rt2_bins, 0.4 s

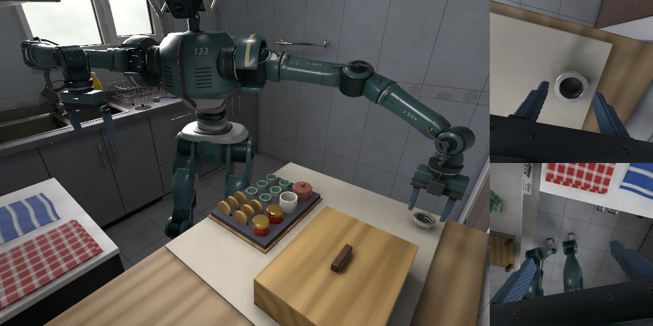R 367 -200 245, 0 0 -100, -1 -100 0, 110. L 273 757 59, 1 0 -100, 44 90 0, 65. Base. Camera 954 444 534, -84 -25 -48, -27 96 -3

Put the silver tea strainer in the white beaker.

0 128 128 128 128 128 128 0 129 128 118 128 130 126 105 128 128 128
